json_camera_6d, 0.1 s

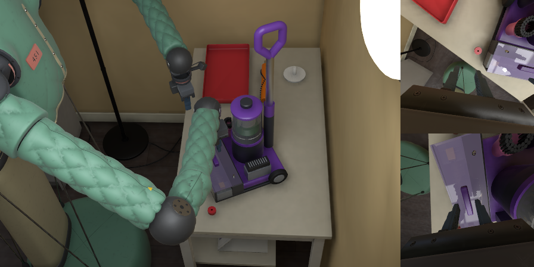R 42 58 1917, 9 62 78, 94 -31 14, 36. L -51 -112 2009, 9 62 78, 34 72 -61, 36. Base. Camera 1652, -8 -62 -78
{"right": {"position": [0.042, 0.058, 1.917], "rotation": [-0.334, -0.720, 0.608, 0.939, -0.314, 0.143], "gripper": 0.036}, "left": {"position": [-0.051, -0.112, 2.009], "rotation": [0.938, -0.314, 0.146, 0.336, 0.720, -0.608], "gripper": 0.036}, "base": [0.000, 0.000, 0.000]}

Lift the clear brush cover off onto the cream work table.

{"right": {"position": [0.042, 0.062, 1.922], "rotation": [-0.333, -0.720, 0.608, 0.939, -0.314, 0.143], "gripper": 0.036}, "left": {"position": [-0.051, -0.112, 2.009], "rotation": [0.938, -0.314, 0.146, 0.336, 0.720, -0.608], "gripper": 0.036}, "base": [0.000, 0.000, 0.000]}
